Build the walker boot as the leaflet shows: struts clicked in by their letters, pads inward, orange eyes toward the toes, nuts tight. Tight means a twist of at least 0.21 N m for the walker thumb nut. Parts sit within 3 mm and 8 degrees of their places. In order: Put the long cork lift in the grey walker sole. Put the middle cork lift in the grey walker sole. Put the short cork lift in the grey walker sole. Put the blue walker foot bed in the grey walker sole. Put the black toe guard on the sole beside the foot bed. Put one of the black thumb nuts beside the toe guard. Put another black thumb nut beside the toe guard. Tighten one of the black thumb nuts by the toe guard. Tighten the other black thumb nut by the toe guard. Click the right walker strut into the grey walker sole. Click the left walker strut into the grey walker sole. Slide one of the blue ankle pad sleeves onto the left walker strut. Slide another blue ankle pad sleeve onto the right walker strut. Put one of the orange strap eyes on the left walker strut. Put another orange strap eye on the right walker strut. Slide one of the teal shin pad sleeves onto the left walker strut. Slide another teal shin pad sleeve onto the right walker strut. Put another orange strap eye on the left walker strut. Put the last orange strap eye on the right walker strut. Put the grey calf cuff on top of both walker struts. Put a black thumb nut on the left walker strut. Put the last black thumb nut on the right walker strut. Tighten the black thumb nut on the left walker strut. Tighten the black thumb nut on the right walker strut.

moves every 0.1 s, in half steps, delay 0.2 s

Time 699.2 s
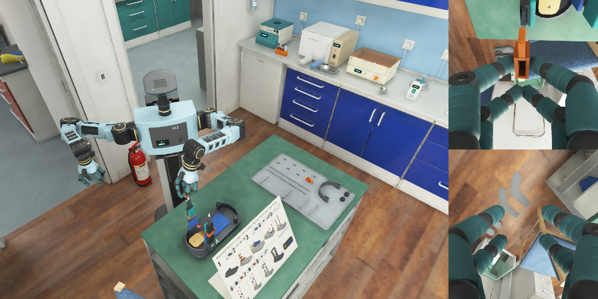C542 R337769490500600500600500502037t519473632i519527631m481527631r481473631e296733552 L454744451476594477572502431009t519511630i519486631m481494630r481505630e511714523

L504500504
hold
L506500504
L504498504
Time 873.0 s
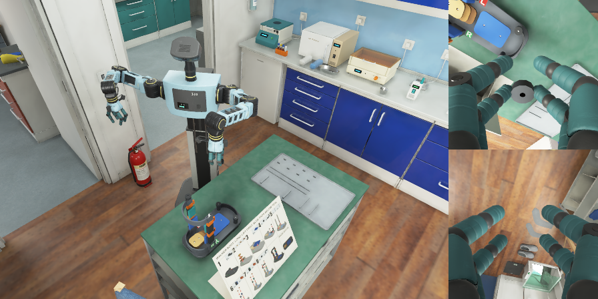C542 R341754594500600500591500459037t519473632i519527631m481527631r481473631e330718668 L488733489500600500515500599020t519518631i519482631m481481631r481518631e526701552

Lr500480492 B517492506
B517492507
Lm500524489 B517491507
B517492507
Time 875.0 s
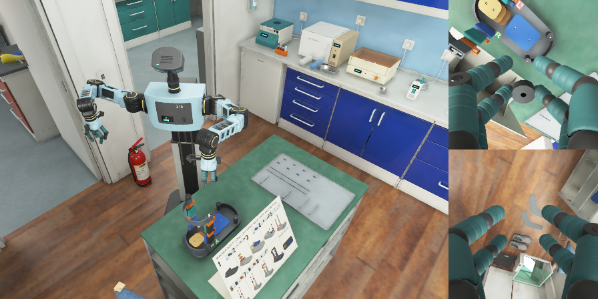C542 R325754553500600500595500468037t519473632i519527631m481527631r481473631e308718625 L482733462500600500505500600020t519518631i519482631m481482631r481519631e514701528

B514493506
B514493506
B514493505
B513494505
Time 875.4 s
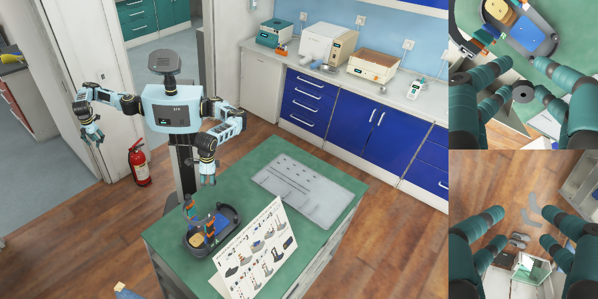C542 R323754545500600500595500469037t519473632i519527631m481527631r481473631e304718617 L481733457500600500504500600020t519518631i519482631m481482631r481519631e512701523

B512494505
Lr500478490 B512494505
B512494504
B512494505
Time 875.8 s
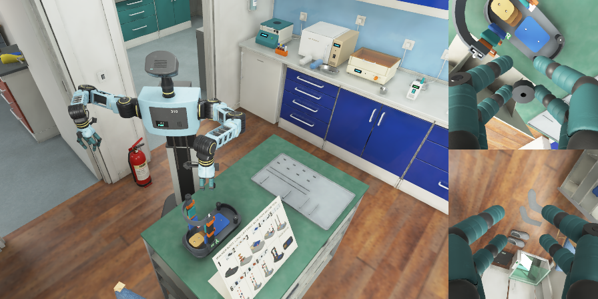C542 R321754538500600500596500471037t519473632i519527631m481527631r481473631e301718610 L480733453500600500502500600020t519518631i519482631m481482631r481519631e510701519

B511495504
Lr500477490 B510495504
B510495504
B510495504
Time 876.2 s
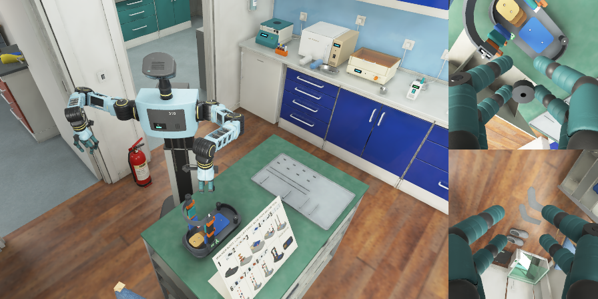C542 R319754532500600500596500472037t519473632i519527631m481527631r481473631e298718604 L479732449500600500501500600020t519518631i519482631m481482631r481519631e508701516

B509496504
Lm500522491 B508496503
B508496503
B508496503
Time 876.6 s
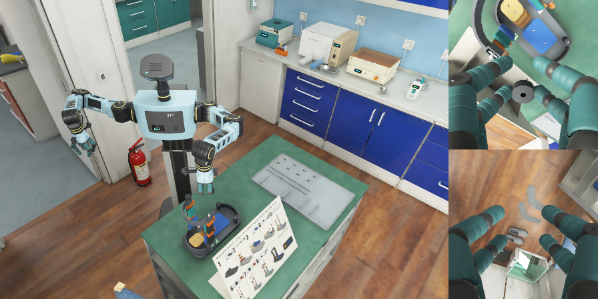C542 R318754528500600500596500473037t519473632i519527631m481527631r481473631e296718599 L479732446500600500500500600020t519518631i519482631m481482631r481519631e507701513

B508496503
B507496503
B506497503
B505498502
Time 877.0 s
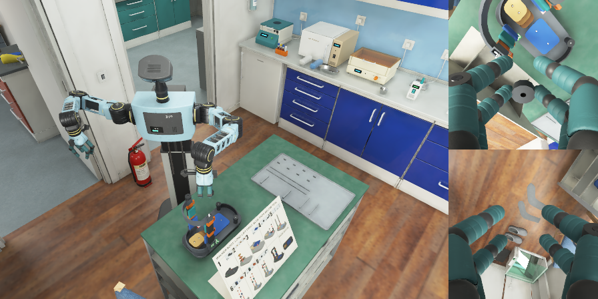C542 R317754523500600500597500474037t519473632i519527631m481527631r481473631e294718593 L478732443500600500499500600020t519518631i519482631m481482631r481519631e506701510

B505498502
B505498502
B504498502
B504498501
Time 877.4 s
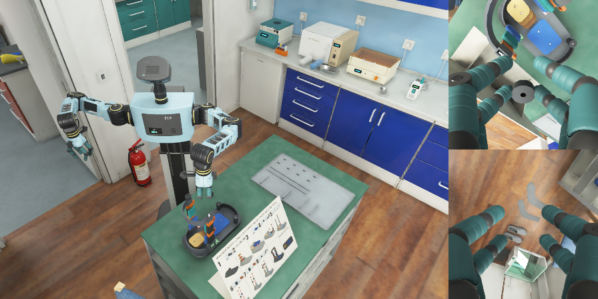C542 R316754521500600500597500474037t519473632i519527631m481527631r481473631e293718591 L478732441500600500498500600020t519518631i519482631m481482631r481519631e506701509

B503498501
B503498501
hold
Lr500476490
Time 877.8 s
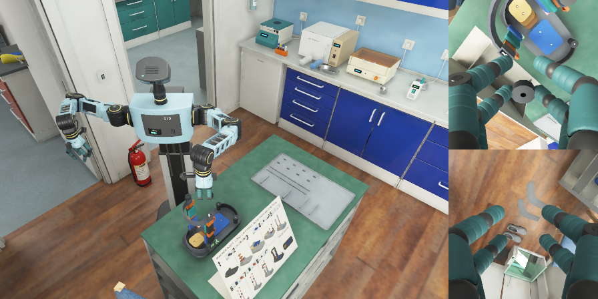C542 R315754518500600500597500475037t519473632i519527631m481527631r481473631e292718589 L478733439500600500498500600020t519518631i519482631m481482631r481519631e505701507

hold
hold
hold
hold
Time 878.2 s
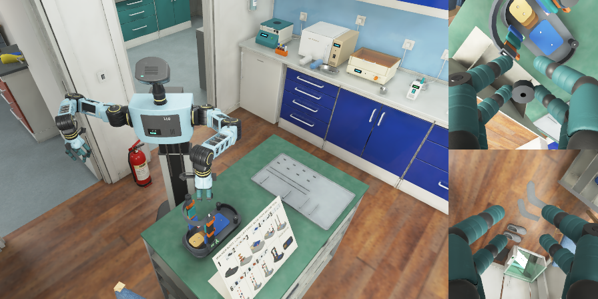C542 R315754518500600500597500475037t519473632i519527631m481527631r481473631e292718589 L478732439500600500498500600020t519518631i519482631m481482631r481519631e505701507

L500504498m500522491
L500510492
L499528482
L497546474500498500500
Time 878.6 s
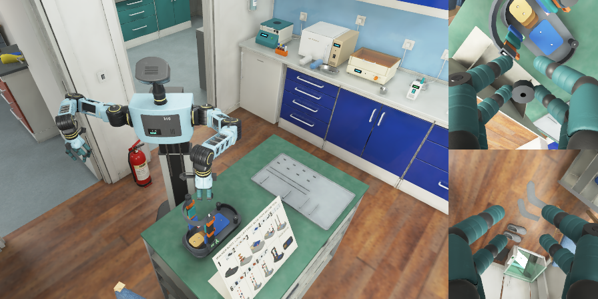C542 R315754518500600500597500475037t519473632i519527631m481527631r481473631e292718589 L478733439500600500498500600020t519518631i519482631m481482631r481519631e505701507

L495560468
L493562468
L495554476498498502500
L499538486
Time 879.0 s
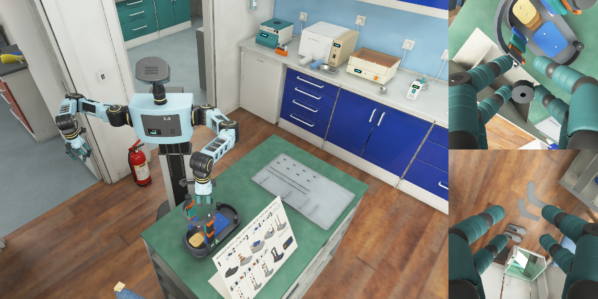C542 R315754518500600500597500475037t519473632i519527631m481527631r481473631e292718589 L477740434500600501497499600020t519518631i519482631m481481631r481519631e501705504

L500522496
L502508500
hold
hold
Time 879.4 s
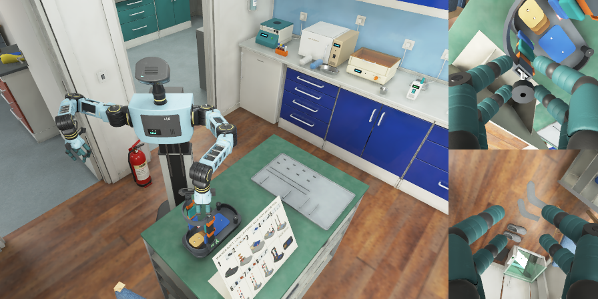C542 R315754518500600500597500475037t519473632i519527631m481527631r481473631e292718589 L476747431499600500496500600020t519518631i519482631m481481631r481519631e500707503

hold
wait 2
L504500504
L506500504m500522490
hold
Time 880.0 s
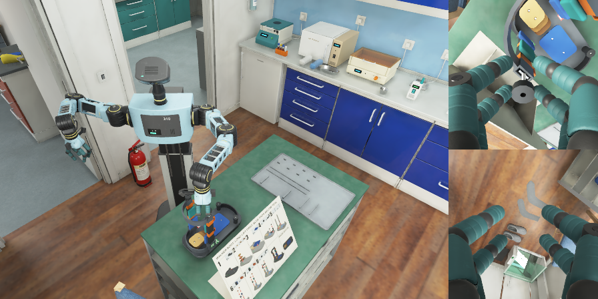C542 R315754518500600500597500475037t519473632i519527631m481527631r481473631e292718589 L476747431499600500496500600020t519518631i519482631m481481631r481519631e500707503

hold
L502498504
Lr500476490
hold
L502502504
L500506504
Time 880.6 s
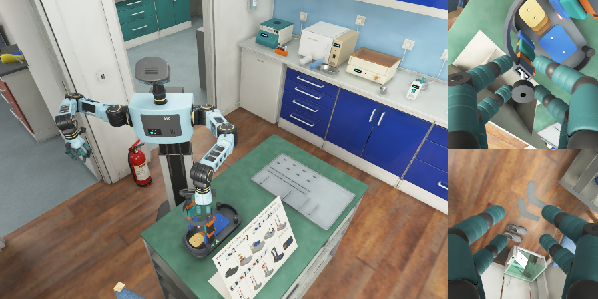C542 R315754518500600500597500475037t519473632i519527631m481527631r481473631e292718589 L477747431499600500496500600020t519518631i519482631m481481631r481519631e501707503

L500512502
L500516502
L500518502
L502518504
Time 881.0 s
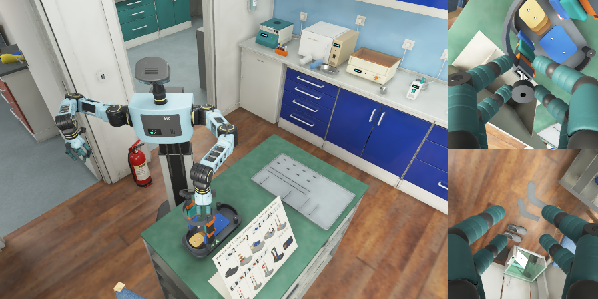C542 R315754518500600500597500475037t519473632i519527631m481527631r481473631e292718589 L477748432499600500496500600020t519518631i519482631m481481631r481519631e501707503

L502516504
hold
hold
hold
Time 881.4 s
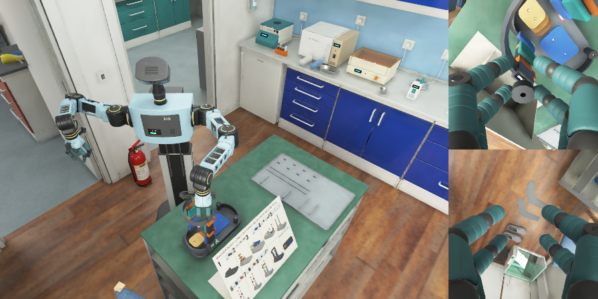C542 R315754518500600500597500475037t519473632i519527631m481527631r481473631e292718589 L477751432499600500496500600020t519518631i519482631m481481631r481519631e502709503

hold
L502504502
L502510502t500506500i500494500m500516492r500481492
Lt500509500i500491500m500512493r500485493
Lm500511493r500487493
Lm500510494r500489494
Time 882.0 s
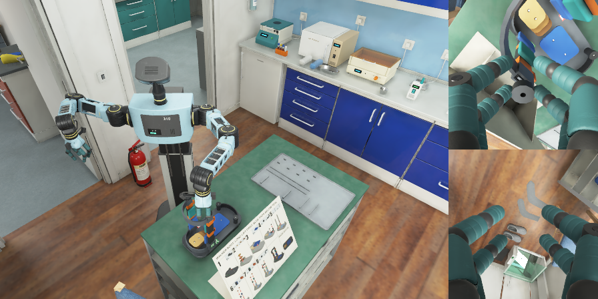C542 R315754518500600500597500475037t519473632i519527631m481527631r481473631e292718589 L477752432499600500496500600025t519521631i519480631m481481631r481519631e502709503

Lm500509495r500491495
Lm500508497r500492496
Lm500507498r500494497
Lm500505499r500495498
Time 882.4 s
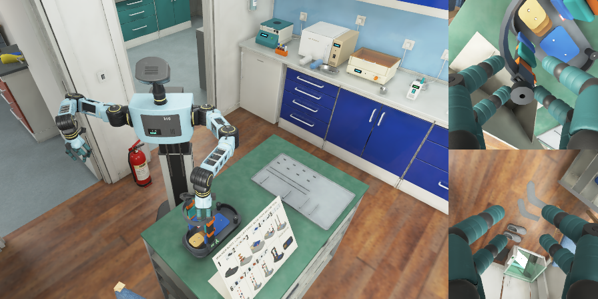C542 R315754518500600500597500475037t519473632i519527631m481527631r481473631e292718589 L477753432499600500496500600038t519527631i519473631m481480628r481518629e502710503

Lm500504499r500496499
Lm500503500r500498500
Lm500502500r500499500
Lm500501501r500501500
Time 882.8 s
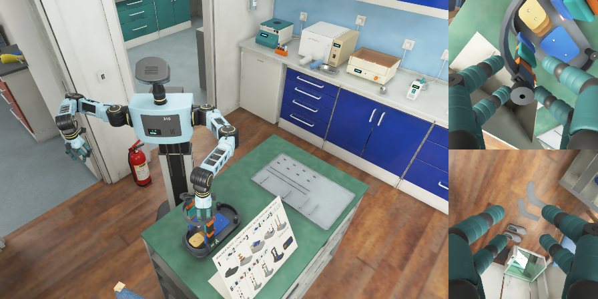C542 R315754518500600500597500475037t519473632i519527631m481527631r481473631e292718589 L477753431499600500496500600038t519527631i519473631m481479629r481519629e502710503

Lm500500501r500502501
Lm500499501r500503501
Lm500497501r500503501
Lm500496501r500505501
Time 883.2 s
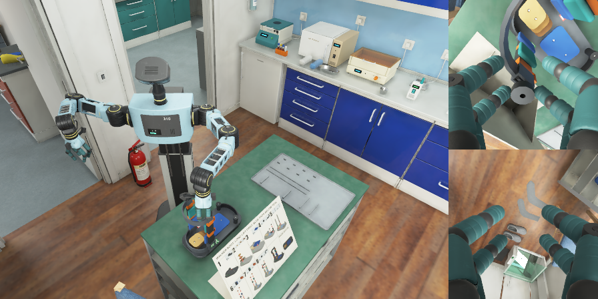C542 R315754518500600500597500475037t519473632i519527631m481527631r481473631e292718589 L477753431499600500496500600038t519527631i519473631m481479630r481521629e502710503

Lm500495501
Lr500504501
L502494504
L502486504
L502466504m500499500
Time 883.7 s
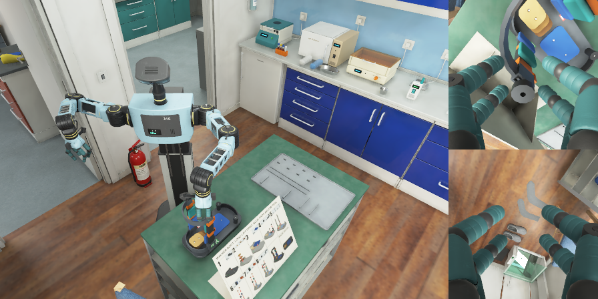C542 R315754518500600500597500475037t519473632i519527631m481527631r481473631e292718589 L477753431499600500496500600038t519527631i519473631m481474631r481526631e502710503

L500442502
L500422502
L500410502500500498500
L502416504
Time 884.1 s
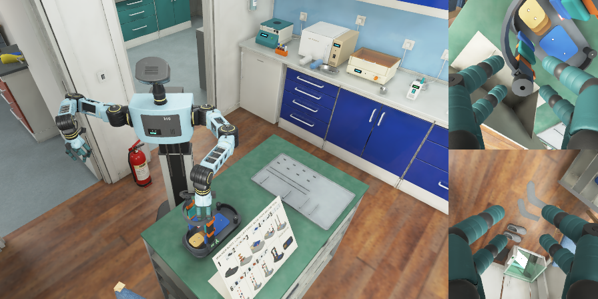C542 R315754518500600500597500475037t519473632i519527631m481527631r481473631e292718589 L477747431499600500496500600038t519527631i519473631m481473631r481527631e500706503

L502434504
L502456504
L502478504500500500500
hold
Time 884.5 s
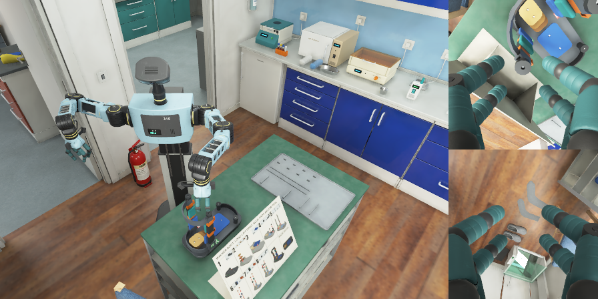C542 R315754518500600500597500475037t519473632i519527631m481527631r481473631e292718589 L477735432500600500496500600038t519527631i519473631m481473631r481527631e495702503

hold
hold
hold
B500500505
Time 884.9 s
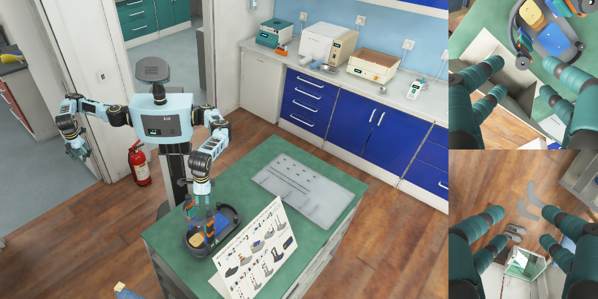C542 R315754518500600500597500475037t519473632i519527631m481527631r481473631e292718589 L477732432500600500496500600038t519527631i519473631m481473631r481527631e494701503

B500500515
B501500527
B501500539
B502500550
B502500560
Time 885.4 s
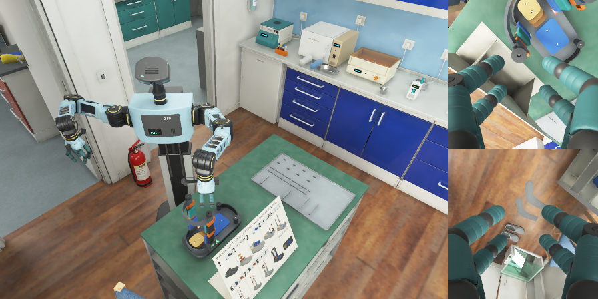C542 R317754514500600500598500479037t519473632i519527631m481527631r481473631e292718584 L482732434500600500492500600038t519527631i519473631m481473631r481527631e497701506

B502500567
B501500574
B502500579
B502500583
